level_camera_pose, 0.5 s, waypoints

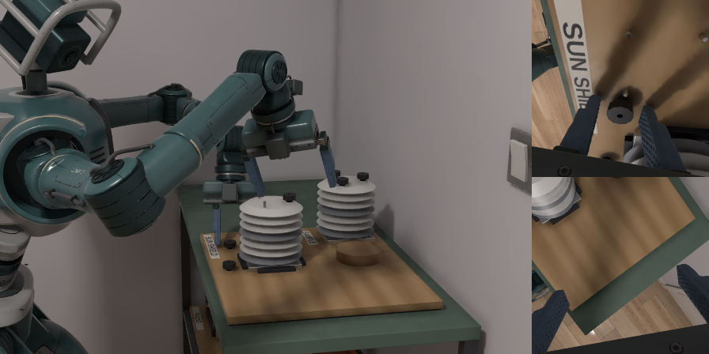R 50 341 1270, 26 92 30, 95 -20 -23, 110. L -72 546 1583, -1 94 -33, 100 0 -1, 40. Base. Camera 582, 0 25 97, 100 0 0
R512585568526592530595480477110 L482637646499594467600500499040 B500500500

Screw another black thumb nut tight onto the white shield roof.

R512585567527592530595480477110 L482636646499594467600500499000
